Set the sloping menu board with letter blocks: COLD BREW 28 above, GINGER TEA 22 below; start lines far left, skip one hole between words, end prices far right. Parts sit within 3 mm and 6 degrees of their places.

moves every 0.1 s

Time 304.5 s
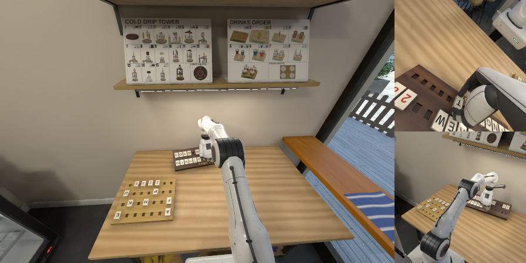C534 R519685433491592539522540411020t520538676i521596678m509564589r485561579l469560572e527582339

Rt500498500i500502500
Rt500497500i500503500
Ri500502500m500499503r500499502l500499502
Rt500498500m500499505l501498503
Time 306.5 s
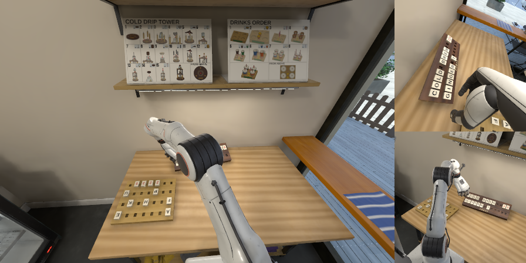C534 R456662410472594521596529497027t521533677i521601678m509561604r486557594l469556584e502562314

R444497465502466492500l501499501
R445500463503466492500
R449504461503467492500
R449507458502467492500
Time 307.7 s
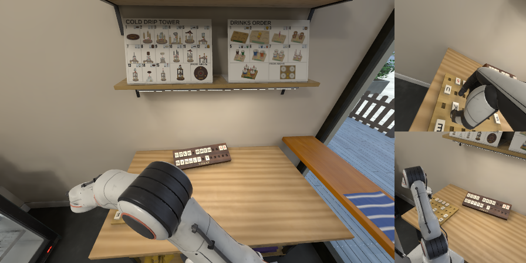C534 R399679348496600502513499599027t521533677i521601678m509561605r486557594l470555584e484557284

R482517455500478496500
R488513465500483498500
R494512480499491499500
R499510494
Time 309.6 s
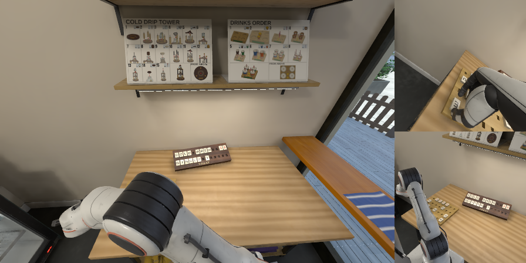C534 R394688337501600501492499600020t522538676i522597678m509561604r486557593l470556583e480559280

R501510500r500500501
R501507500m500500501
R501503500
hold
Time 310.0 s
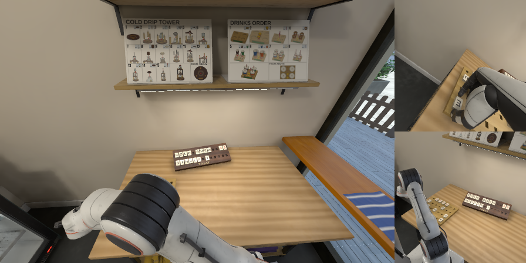C534 R394691337501600501492499600025t521534677i521599678m509562605r486557594l470555585e478560280

hold
Rt500506500i500494500
Rt500511500i500489500
Rt500504499i500496499r500500499l501500499
R502502500t501509498i501493498m500500497r500501496l501501497
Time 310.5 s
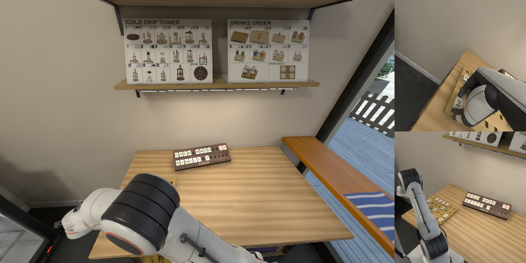C534 R394691337500600501492499600019t521537677i521594678m509562605r486557594l470555584e478560280

Rt502514497i502489497m500499495r500500496l501501496
Rt501514497m500500495r500500496l501501496
R501501500t501514497m500500495r500500496l501501496
R501499500m500500496r500500496
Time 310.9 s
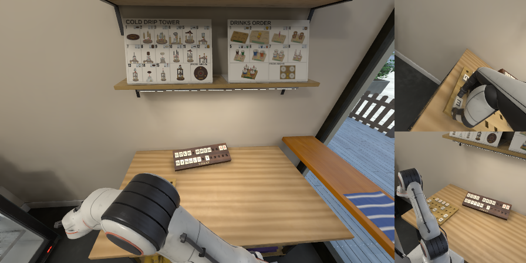C534 R394691337500600501492499600017t521539676i522593678m509562598r486557588l470557579e478560280

R501495500i501489497m500500496r500501496l500500497
R501490500m500500496r500501496l500500497
R502480501m500500496r500501496l500501497
R504470503500502501500m500500496r499501496l500501497
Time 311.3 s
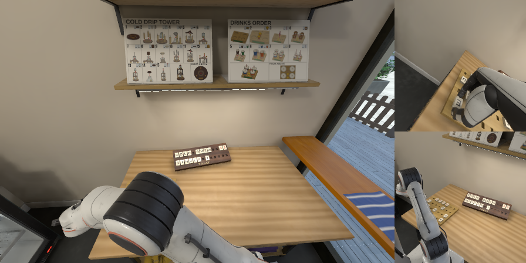C534 R395685337500600501493499600017t521539676i522593678m510562593r486558583l470558575e480558279

R513467514499509503500m500501496l500501497
R526472531498519505500r499502498l500501498
R537480544497528506500m500502498r500502498
R544485549497532507500
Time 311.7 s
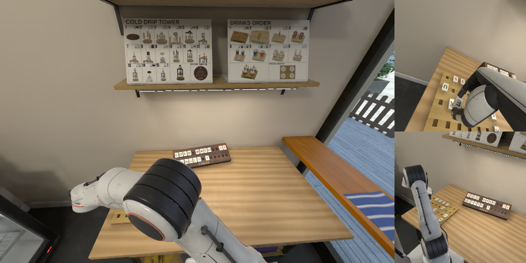C534 R406674351492600500525502597018t521539676i522593678m510564589r486560580l469559572e488553282

R548489550497533507500
R550490549498534507500
R550492547499534507500
R552493546499534507500
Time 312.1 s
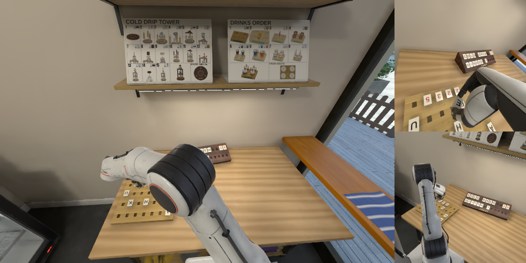C534 R427670373480598503569512572018t521539676i522593678m510564589r486560580l469559572e494552291

R554495544498534506500
R554496542499534506500
R555497540499534506500
R557497539499534506500
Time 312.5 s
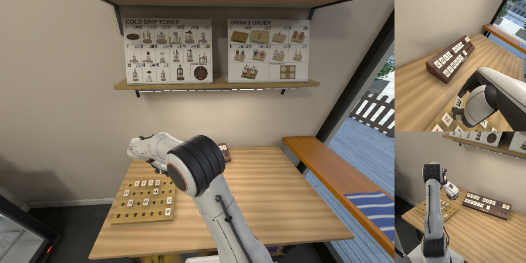C534 R450669392474596513593522529018t521539676i522593678m510564589r486560580l469559572e500553300

R559497537499534506500
R559498535499534506500
R558498533499533506500
R559499532499533506500
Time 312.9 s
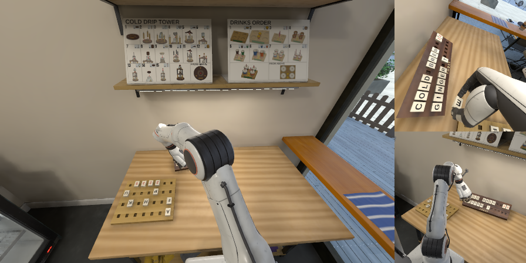C534 R472668406474594523594530485018t521539676i522593678m510564589r486560580l469559572e507556311

R560500531499534506500
R561501530499534506500
R561502528499534506500
R561503526498533506500
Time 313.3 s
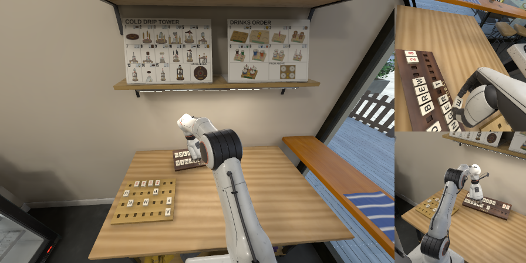C534 R501669422481592535566538435018t521539676i522593678m510564589r486560580l469559572e516563322

R559505525498532506500
R558508524499532506500
R547513518499526506500
R535519512499519504500
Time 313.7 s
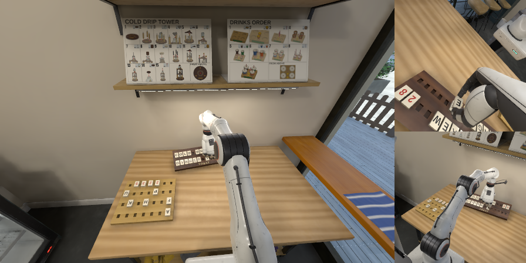C534 R524674431489592538528539412018t521539676i522593678m510564589r486560580l469559572e528574334

R519519507500510502500
R508516505
R501508503
hold
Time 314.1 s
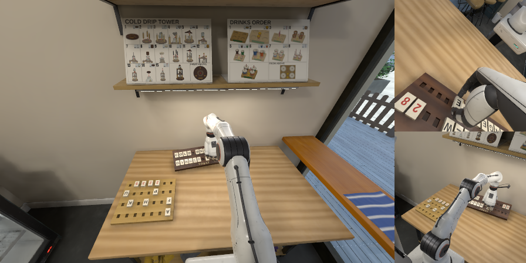C534 R528680433491592538522539411018t521539676i522593678m510564589r486560580l469559572e531579338

R499499499501500500500
R500499499
hold
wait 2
R500499498
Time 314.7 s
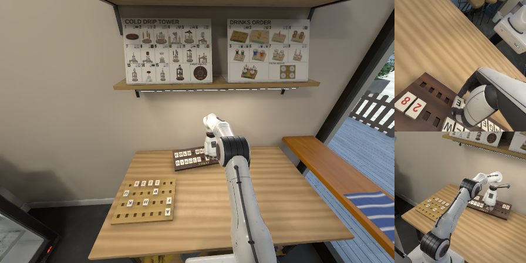C534 R527680434491592539522540411018t521539676i522593678m510564589r486560580l469559572e530579337

hold
hold
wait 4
R500502500
R500505501
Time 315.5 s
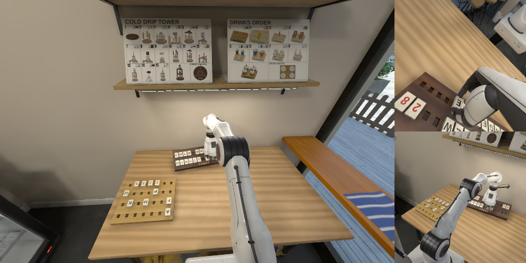C534 R527681434491592539522540411018t521539676i522593678m510564589r486560580l469559572e530579338

R499507502
R499507502
R500506502
R500504501
